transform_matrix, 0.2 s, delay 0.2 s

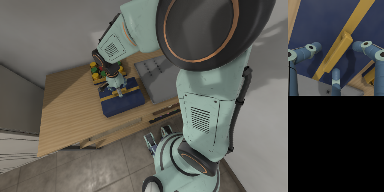R 386 204 930, 0 2 -100, 100 0 0, 67, tips 0 -39 146, 36 22 147, -37 22 147. Base. Camera 36 185 1433, 44 -19 -88, -39 -92 0
matrix: 0.000 1.000 0.002 0.386 1.000 0.000 0.018 0.204 0.018 0.002 -1.000 0.930; gripper: 0.067; thumb: 0.000 -0.039 0.146; index: 0.036 0.022 0.147; middle: -0.037 0.022 0.147
base: 0.000 0.000 0.000

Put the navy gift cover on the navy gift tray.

matrix: 0.000 1.000 0.002 0.386 1.000 0.000 0.018 0.204 0.018 0.002 -1.000 0.935; gripper: 0.060; thumb: 0.000 -0.038 0.146; index: 0.033 0.019 0.146; middle: -0.033 0.019 0.146
